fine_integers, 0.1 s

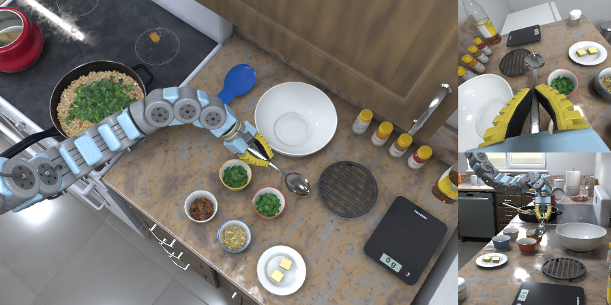R 582 477 148, 77 1 -63, 0 -100 -2, 3. Base. Camera 736 9 1375, -20 33 -92, 87 49 -1
58232,47732,14760,-28275,159,-13415,270,0,0,0

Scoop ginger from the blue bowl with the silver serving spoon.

57901,46742,15160,-27799,1583,-13092,0,-96,14,8
